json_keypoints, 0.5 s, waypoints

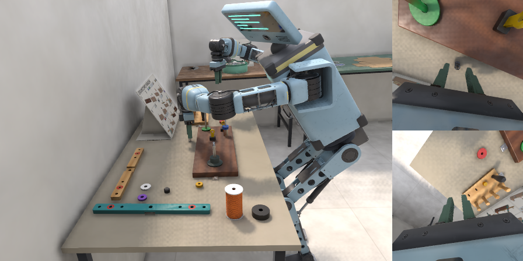R 410 -339 211, 0 1 -100, 50 87 1, 20. L 567 44 43, 1 1 -100, -18 98 0, 39. Base. Camera 420 1377 617, 8 -92 -38, -100 -5 -7
{"right": {"points": [410.1, -339.7, 331.4, 400.3, -356.2, 211.3, 420.2, -321.7, 211.5]}, "left": {"points": [566.5, 43.2, 163.5, 562.0, 72.9, 43.6, 572.7, 14.6, 43.4]}, "base": [0.0, 0.0, 0.000]}

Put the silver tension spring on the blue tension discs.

{"right": {"points": [410.2, -339.3, 331.2, 400.4, -355.8, 211.1, 420.3, -321.4, 211.3]}, "left": {"points": [566.9, 42.3, 138.2, 562.5, 72.1, 18.3, 573.2, 13.7, 18.1]}}
